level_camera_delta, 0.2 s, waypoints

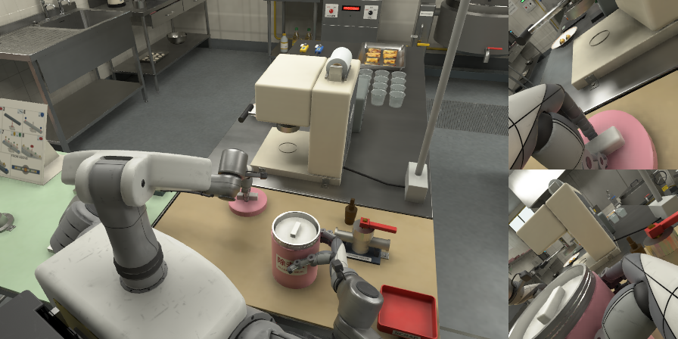R 102 743 685, -78 26 58, 59 0 80, 104, tips 6 -36 117, 25 110 136, 6 106 135, -11 104 131. L -54 814 977, 0 100 0, -11 0 -99, 7, tips 16 -34 134, 17 -65 135, 7 -49 68, -11 -47 60. Base. Camera 854, -2 59 81, 100 4 0

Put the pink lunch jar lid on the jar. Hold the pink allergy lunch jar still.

R499500500500500500496t496526514i499480503m500487500r500494501 L500500500500500500493t504465484i507534483m500500501r500501500 B500500500
